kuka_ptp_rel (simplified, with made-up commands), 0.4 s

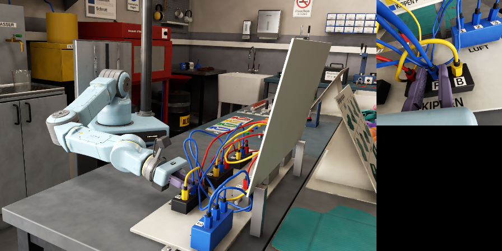R joints 43 105 96 73 94 -18 -11, 833 -10 54, 81 53 -24, 55 -84 0, 21. Torso joints 551. Camera 1506 -349 393, -87 43 -24, 43 90 4

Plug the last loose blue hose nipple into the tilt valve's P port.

PTP_REL {A1 8.42, A2 -2.87, A3 -2.64, A4 10.75, A5 -6.61, A6 -2.74, A7 12.08}
